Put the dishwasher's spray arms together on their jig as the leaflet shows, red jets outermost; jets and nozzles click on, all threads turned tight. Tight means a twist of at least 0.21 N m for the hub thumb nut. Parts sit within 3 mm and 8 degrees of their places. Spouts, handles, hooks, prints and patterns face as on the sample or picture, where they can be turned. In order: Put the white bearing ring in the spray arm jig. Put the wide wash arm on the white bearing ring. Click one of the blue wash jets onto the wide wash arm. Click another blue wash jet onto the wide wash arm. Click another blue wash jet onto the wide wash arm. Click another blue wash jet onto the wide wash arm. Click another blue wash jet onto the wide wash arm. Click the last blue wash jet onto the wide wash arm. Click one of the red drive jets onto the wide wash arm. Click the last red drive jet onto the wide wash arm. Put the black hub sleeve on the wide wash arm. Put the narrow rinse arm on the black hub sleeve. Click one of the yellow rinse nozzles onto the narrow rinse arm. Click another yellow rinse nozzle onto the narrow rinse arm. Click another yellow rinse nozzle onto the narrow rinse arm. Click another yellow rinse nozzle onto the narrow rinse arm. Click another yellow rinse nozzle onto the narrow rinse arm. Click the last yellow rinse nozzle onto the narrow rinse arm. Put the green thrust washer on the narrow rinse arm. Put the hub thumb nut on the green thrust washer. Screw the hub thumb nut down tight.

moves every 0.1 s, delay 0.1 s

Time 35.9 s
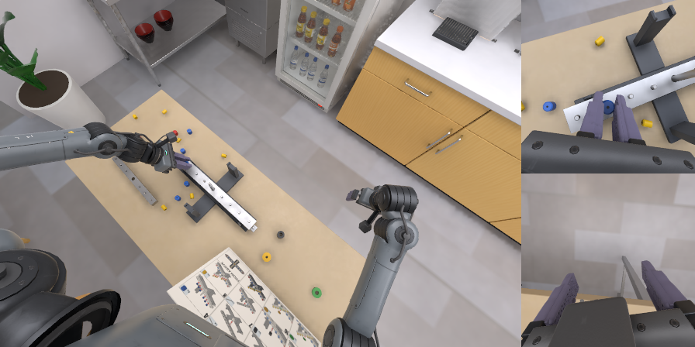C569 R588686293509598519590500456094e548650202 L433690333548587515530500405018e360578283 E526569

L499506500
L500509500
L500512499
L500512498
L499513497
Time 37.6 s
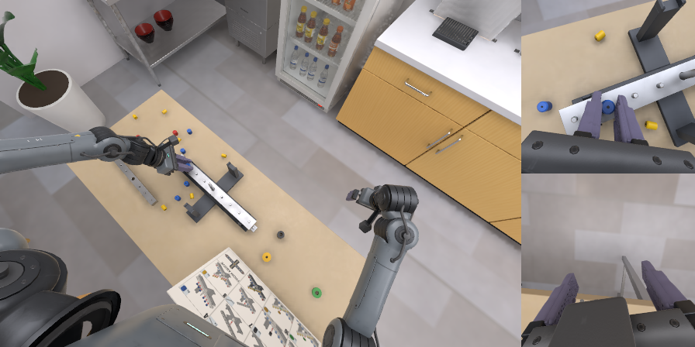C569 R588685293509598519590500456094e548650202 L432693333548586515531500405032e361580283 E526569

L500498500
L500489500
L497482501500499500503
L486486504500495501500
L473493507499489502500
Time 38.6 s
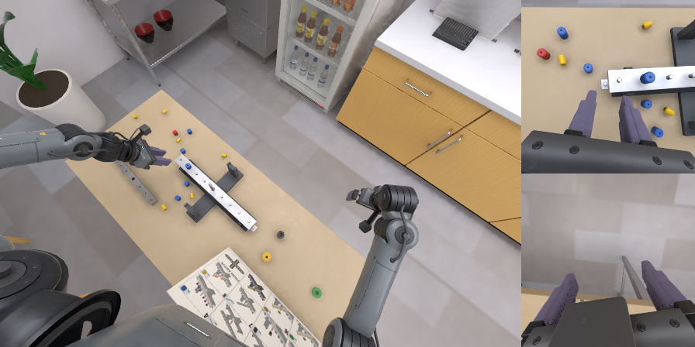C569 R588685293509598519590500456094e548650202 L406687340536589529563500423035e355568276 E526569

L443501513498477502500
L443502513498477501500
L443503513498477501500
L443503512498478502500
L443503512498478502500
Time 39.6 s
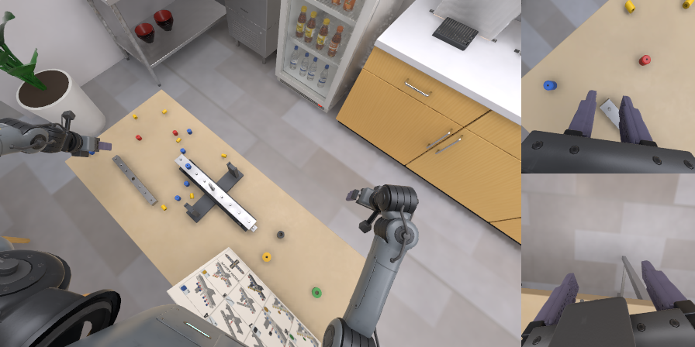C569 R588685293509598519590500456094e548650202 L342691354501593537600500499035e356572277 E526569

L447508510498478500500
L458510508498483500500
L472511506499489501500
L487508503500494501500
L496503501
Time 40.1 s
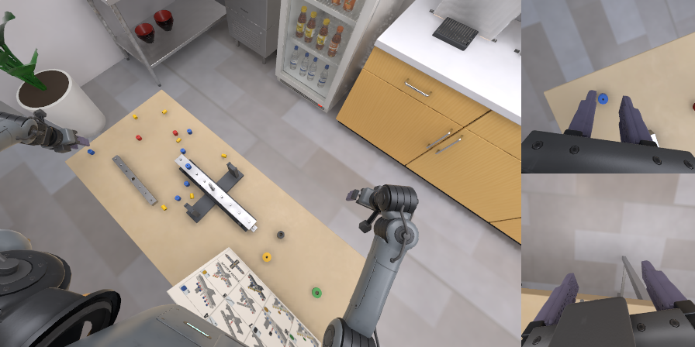C569 R588685293509598519590500455094e548650202 L319696358490594533595500530035e362586284 E526569

L499500501
hold
hold
hold
L501508499
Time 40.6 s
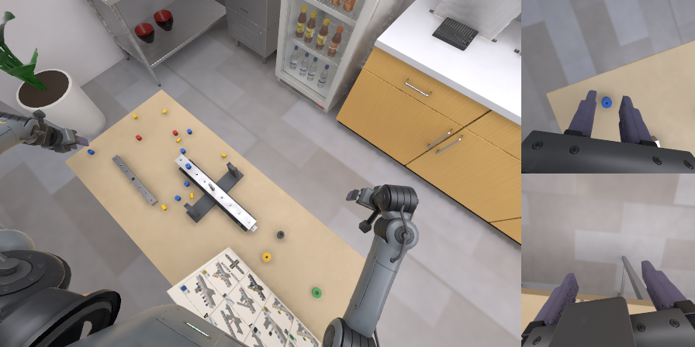C569 R588685293509598518590500455094e548650202 L319696358490594533595500531035e363586284 E526569

L502517498
L503522498
L502521499
L501519500
L500516500500500500465
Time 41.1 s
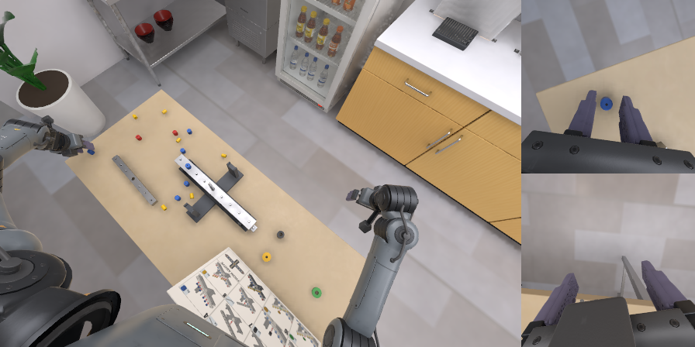C569 R588685293509598518590500455094e548650202 L320705358490594533595500531035e368596286 E526569

L500510500
hold
hold
hold
hold
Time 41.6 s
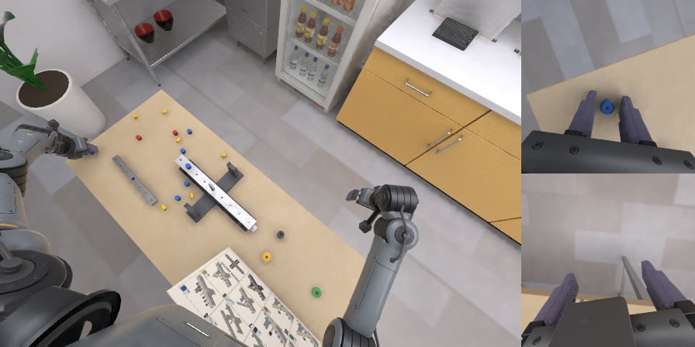C569 R588686293509598519590500456094e548650202 L320709358490594533595500530021e370600287 E526569

hold
hold
L501499500
L508490498500502500500
L517479496500504500500
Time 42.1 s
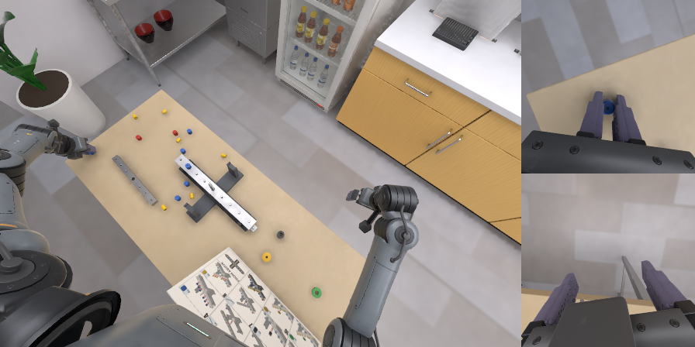C569 R588685293509598518590500456094e548650202 L322707357490594533596500529018e367596286 E526569

L529473492500507500500
L542476489499511499500
L551480488499513499500
L555482487500513499500
L556484487500514499500
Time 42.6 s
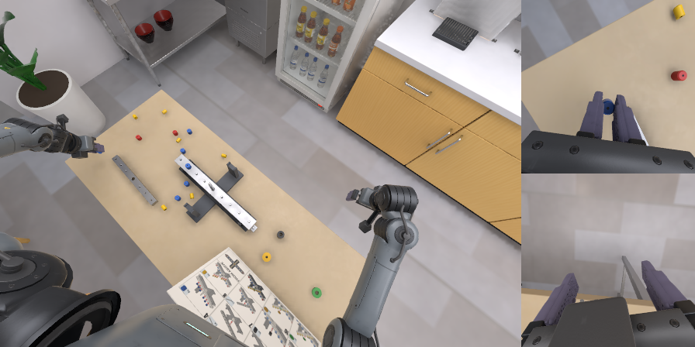C569 R588685293509598518590500455094e548650202 L344695351496594534599500510018e357572278 E526569

L556486486500515500500
L557487486500514500500
L557489486499514499500
L557490486499514499500
L557491486500514500500
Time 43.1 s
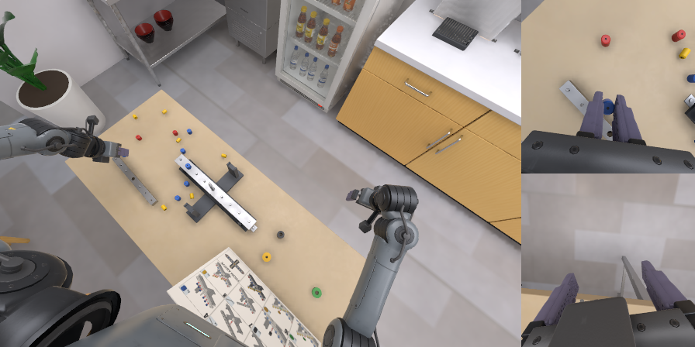C569 R588685293509598518590500455094e548650202 L376687343506594533599500483018e355564274 E526569

L557492486500515500500
L557494486500515499500
L557495485500514499500
L557495485500514500500
L557497485499514500500
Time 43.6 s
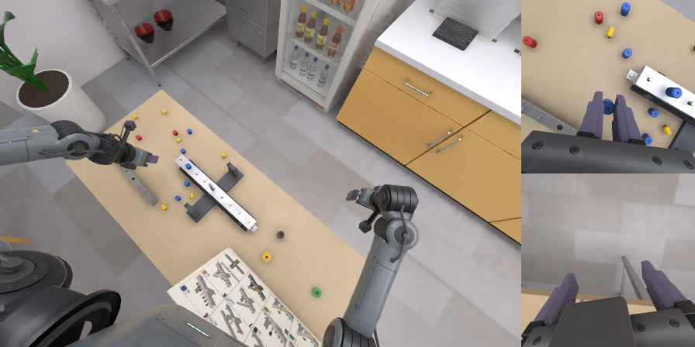C569 R588686293509598518590500455094e548650202 L407684335515594531590500457018e356567276 E526569

L557499486499514500500
L557502486500514500500
L555506486500514500500
L544511488500511500500
L528515492500507500500e513520513
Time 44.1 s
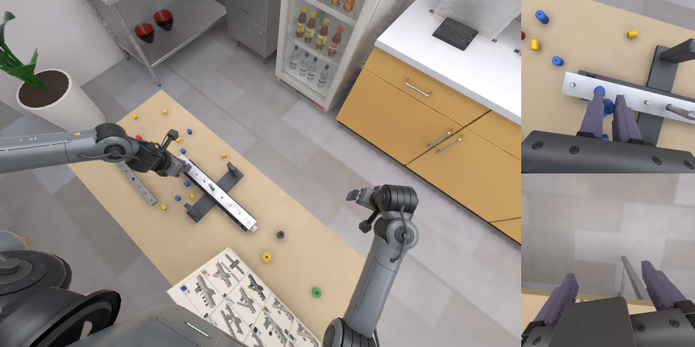C569 R588685293509598518590500455094e548650202 L437686327522594526576500436018e362582284 E526569

L513512496500504499500e507511506
L504504500e502504501
Le501499501
hold
hold
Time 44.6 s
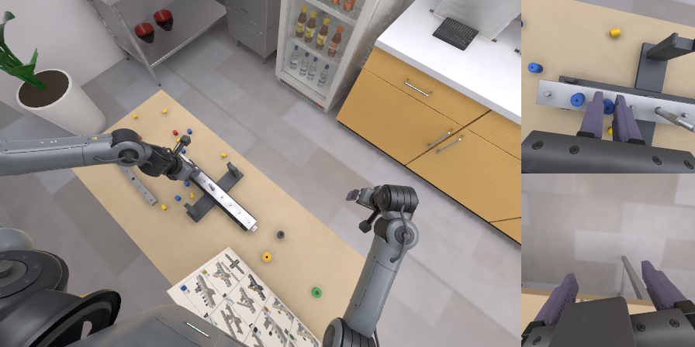C569 R588685293509598519590500456094e548650202 L440689326523594525574500433018e363584286 E526569

hold
L500503499500500501500
L500506499
L500507500
L499507500
L499509499
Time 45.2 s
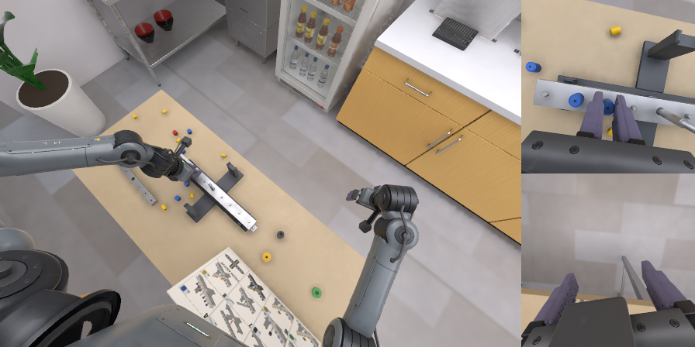C569 R588685293509598518590500455094e548650202 L440691326522594525574500433018e364585286 E526569

L500512498
L500512498
L499513497
L499513496
hold
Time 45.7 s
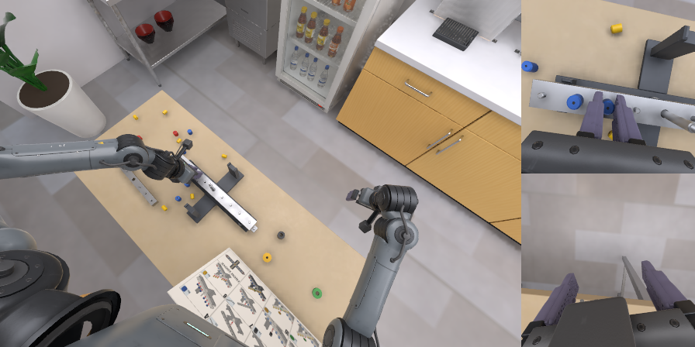C569 R588686294509598519590500456094e548650202 L440694326523594526574500433018e364586286 E526569

hold
L500507498
L500501499499500501513
L500499499
hold
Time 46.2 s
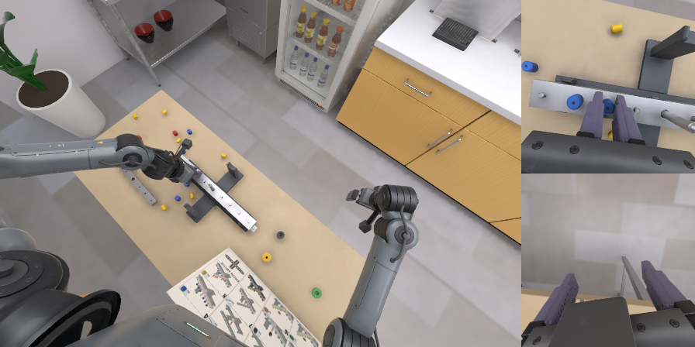C569 R588685293509598518590500455094e548650202 L440694326523594526574500433018e364586286 E526569

hold
hold
hold
L500498501
L500489501
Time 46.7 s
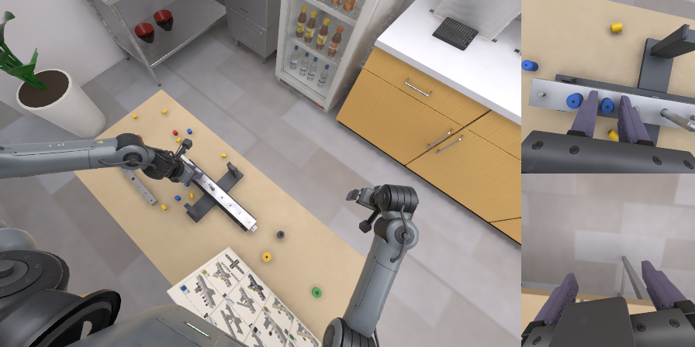C569 R588685293509598519590500456094e548650203 L440693326523594525574500433031e364586286 E526569

L499480503500500500504
L495479515500498500500
L490482530500496500500
L487488543500494500500
L484493551500493500500
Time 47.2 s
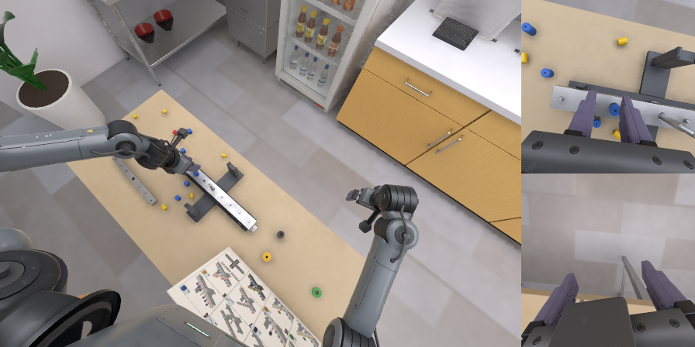C569 R588685293509598519590500456094e548650202 L437684335522594527577500436035e364582287 E526569

L484498552499493500500
L483502553500493500500
L483506553500493500500
L483509552500493500500
L485515550501493501500
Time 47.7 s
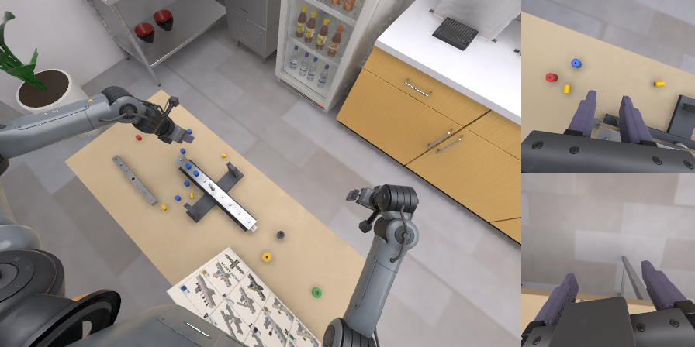C569 R588685293509598519590500455094e548650202 L428685364519594528585499447035e372590294 E526569

L486520545501493501500
L490523531
L494522517500498500500
L497514506
hold
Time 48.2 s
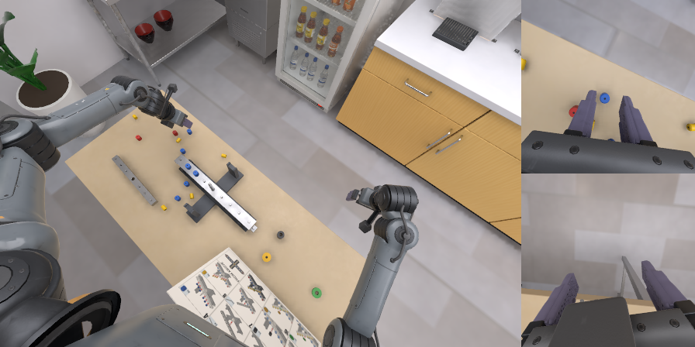C569 R588685293509598518590500455094e548650202 L423695382516594529589499454035e383598301 E526569

hold
hold
hold
L500509500
L500517500
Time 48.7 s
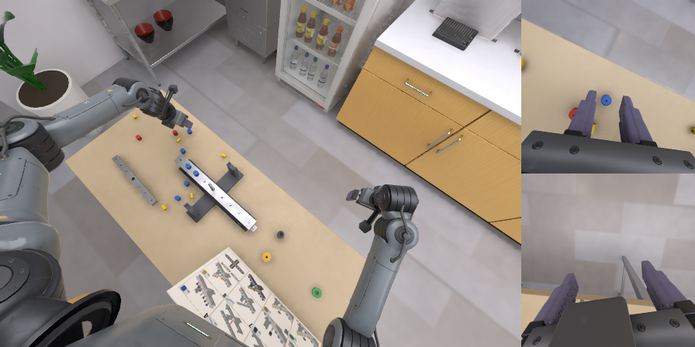C569 R588685293509598519590500455094e548650202 L422697382516594530589500454035e384598301 E526569

L501521500
L500520500
L500519500
L500518499501500501465
L501511499
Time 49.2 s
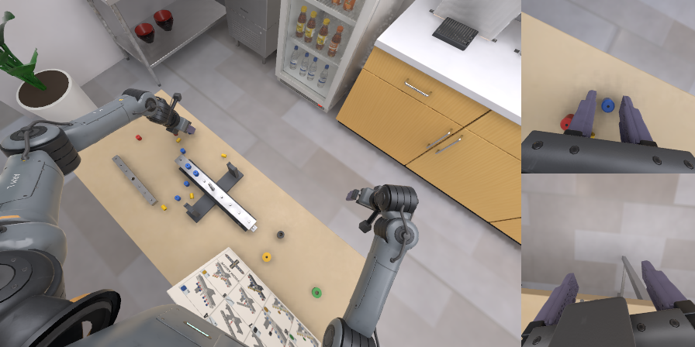C569 R588685293509598519590500455094e548650202 L423708382515594530589500454035e389604301 E526569

L500503500500500500500
hold
hold
hold
L501498498
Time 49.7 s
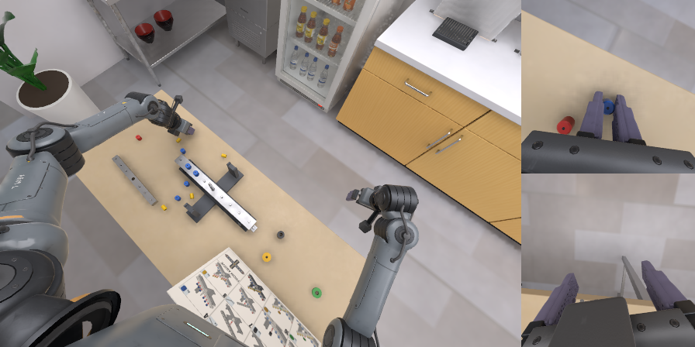C569 R588685293509598518590500455094e548650202 L423709382515594530589500454018e389604301 E526569

L504490492500502500500
L507481482500504500500
L511475469500507500500
L517474458500510500500
L520475454499511500500
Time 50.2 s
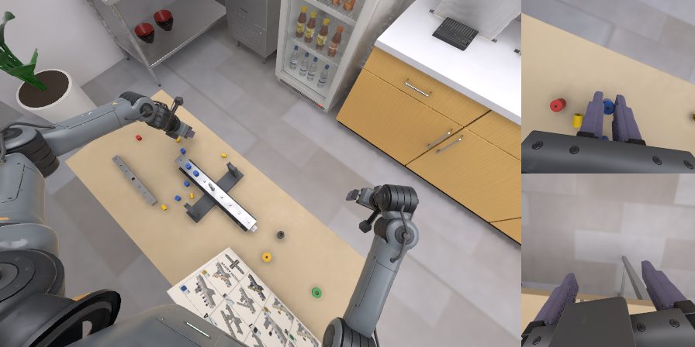C569 R588685293509598519590500456094e548650202 L428698369518594529584501445018e377597296 E526569

L521477452499512499500
L521479451500512499500
L521482449499512500500
L522484449499512500500
L522487449500512500500
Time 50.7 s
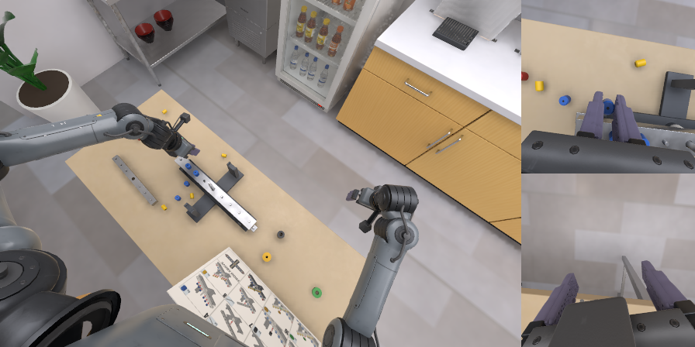C569 R588685293509598518590500456094e548650203 L440687341524594524569501428018e367587289 E526569

L521492448500513500500
L520498450499512499500
L515507463499509499500
L509514479500505500500
L505510491500502500500
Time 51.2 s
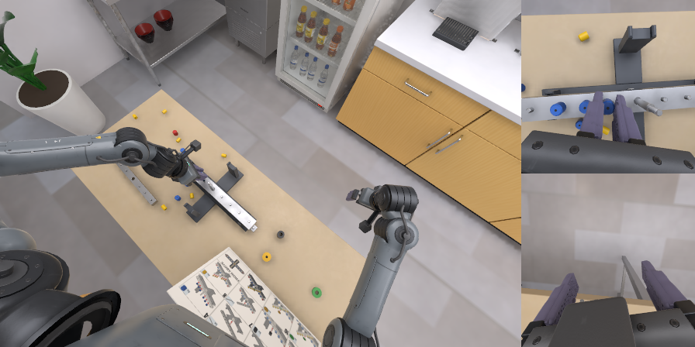C569 R588685293509598518590500455094e548650203 L448688319528594519555500417018e365587287 E526569

hold
L499500500
hold
L500501500
hold
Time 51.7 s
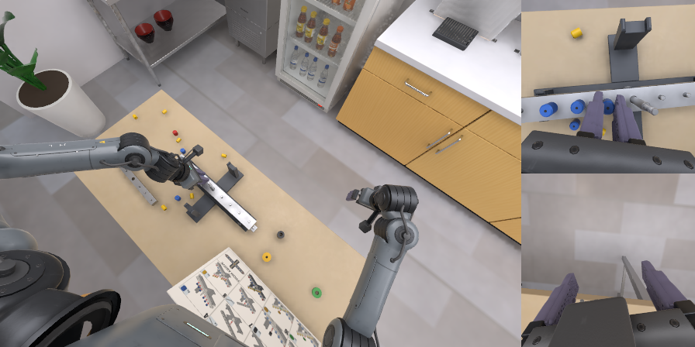C569 R588685293509598518590500455094e548650202 L449689318528594519555500416018e365587287 E526569

hold
hold
L500503500
L500505500500501500500
L500506499
L500506499
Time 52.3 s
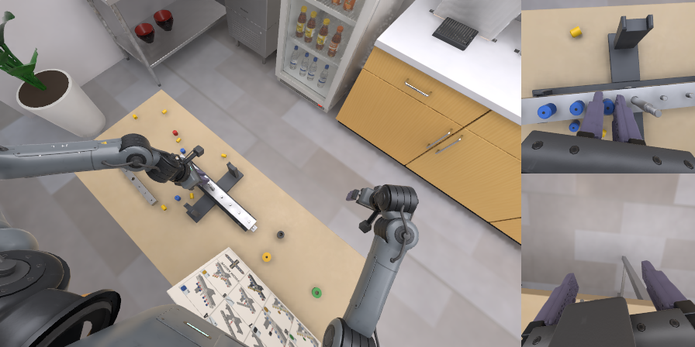C569 R588685293509598518590500455094e548650202 L449691318529594518554500416018e365588287 E526569

L500509499
L500512499
L500512498
L499512497
L499512497
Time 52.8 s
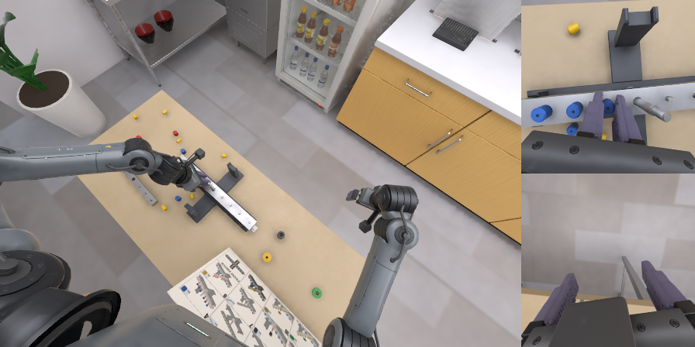C569 R587686294509598519590500456094e548650202 L449694318529594519554500416018e366590287 E526569

hold
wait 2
L500506498
L500501499499500501513
L500500500
hold
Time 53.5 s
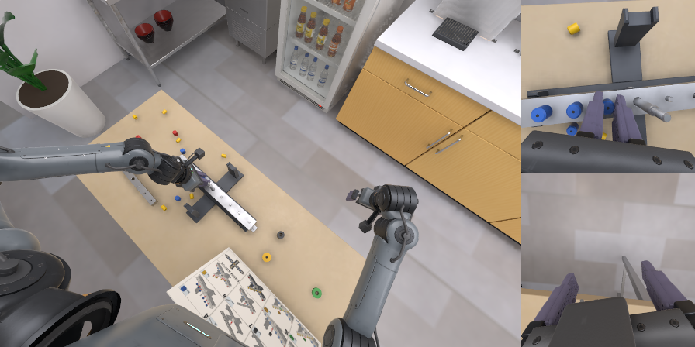C569 R588685293509598518590500455094e548650202 L449694318529594518554500416018e366590287 E526569

L500499500
hold
hold
L500498500
L500491500
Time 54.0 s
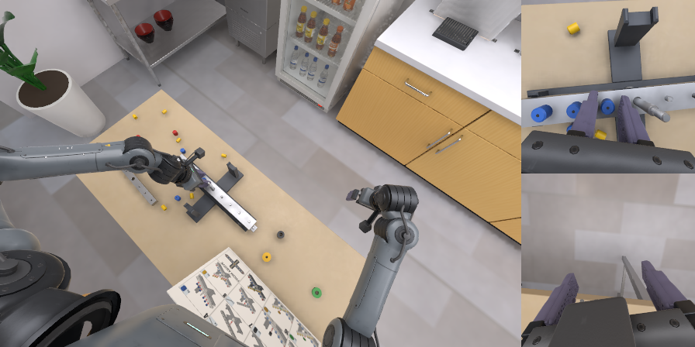C569 R588685293509598519590500456094e548650203 L449694318529594518554500416031e366589287 E526569

L498483499500500500504
L489484496500502500500
L478491490500506500500
L465499482500510500500
L456505478500512500500
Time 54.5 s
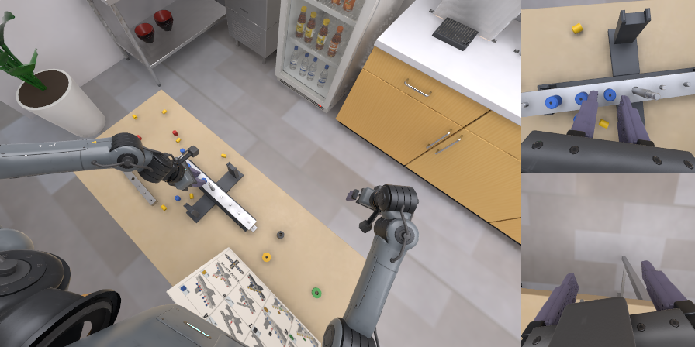C569 R588685293509598519590500456094e548650202 L442687315530594517549500413035e360579282 E526569

L454514478500513500500
L459523480500512500500
L473527487500507500500
L486525493500503499500
L495515497
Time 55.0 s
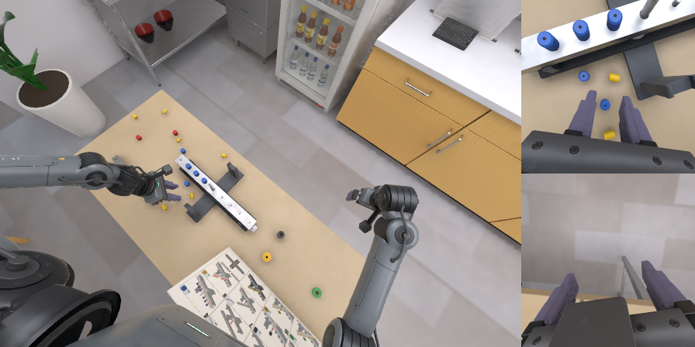C569 R588685293509598518590500456094e548650202 L422698306532594511532500405035e357573278 E526569

hold
L500500501500500501500
hold
hold
hold
